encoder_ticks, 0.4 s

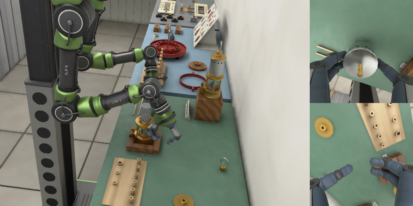R joints -2 -13 129 -16 -79 -158, 422 -236 1021, 0 0 -100, -93 37 0, 34, tips 0 -26 130, 12 25 130, -12 25 131. L joints 16 -22 122 40 -96 98, 331 219 938, 0 0 -100, 32 -95 0, 60, tips 0 38 145, 12 -39 147, -12 -39 147. Torso joints 759. Base. Camera 421 -1333 1901, -3 84 -54, 99 9 8
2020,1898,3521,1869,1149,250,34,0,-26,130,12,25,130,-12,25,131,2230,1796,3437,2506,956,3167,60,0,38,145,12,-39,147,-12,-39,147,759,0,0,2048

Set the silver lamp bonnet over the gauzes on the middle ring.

2021,1898,3521,1869,1149,250,33,0,-26,130,12,24,130,-12,25,131,2229,1796,3455,2508,943,3179,45,0,15,140,12,-20,144,-12,-20,144,759,0,0,2048
